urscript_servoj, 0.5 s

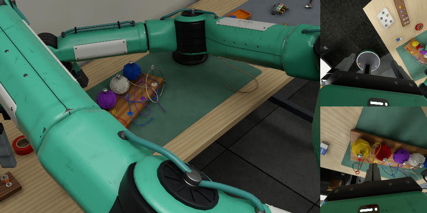R joints 71 44 -67 58 78 -112 13, 649 -468 906, -37 1 -93, -2 -100 0, 1. L joints 122 5 -104 60 -57 98 -127, 649 -17 1258, 0 0 -100, 0 -100 0, 110. Torso joints 638. Camera 395 514 1763, 4 -75 -66, -100 -1 -5
servoj([1.2308, 0.7754, -1.1646, 1.0086, 1.3616, -1.9466, 0.2193]) # right
rq_move(253) # right
servoj([2.1353, 0.0908, -1.8072, 1.0460, -1.0007, 1.7068, -2.2141]) # left
rq_move(0) # left
set_torso([0.638])

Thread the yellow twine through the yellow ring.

servoj([1.1830, 0.9136, -1.1667, 1.2148, 1.4353, -1.8326, 0.4100]) # right
rq_move(249) # right
